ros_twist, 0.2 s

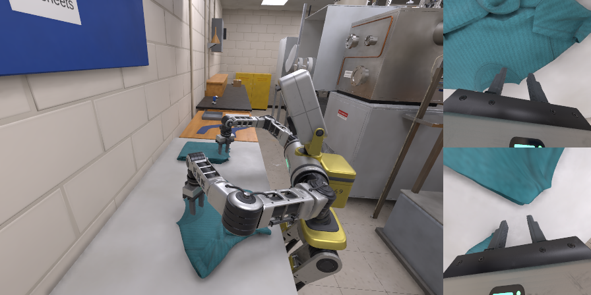R 444 -356 958, 10 -10 -99, -72 -69 0, 41. L 456 183 957, 0 0 -100, 34 94 0, 44. Base. Camera 268 790 1501, 15 -90 -41, -98 -18 4

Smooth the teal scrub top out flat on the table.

right_twist: {linear: {x: 0.000, y: 0.000, z: 0.000}, angular: {x: 0.00, y: 0.00, z: 0.00}}
right_gripper: {position: 0.041}
left_twist: {linear: {x: 0.013, y: -0.104, z: 0.001}, angular: {x: 0.01, y: 0.00, z: 0.55}}
left_gripper: {position: 0.044}
cmd_vel: {linear: {x: 0.000, y: 0.000}, angular: {z: 0.00}}
